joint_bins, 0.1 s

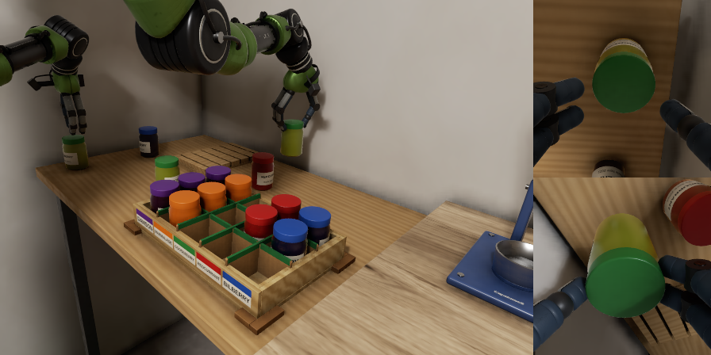R joints -19 32 67 -20 -62 -134, 709 -22 164, 6 16 -98, -94 34 -1, 47, tips 0 -31 145, 12 34 147, -12 32 147. L joints 30 -18 122 -32 -80 -126, 319 422 120, 1 -1 -100, 9 100 0, 56, tips 0 37 145, 12 -36 146, -12 -36 146. Torso joints 785. Base. Camera -4 -600 380, 68 63 -38, 70 -72 5

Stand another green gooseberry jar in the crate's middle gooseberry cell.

129 118 150 130 118 123 65 128 128 128 128 128 128 128 128 128 128 128 128 127 128 128 113 128 128 128 128 128 128 128 128 128 128 128 128 128
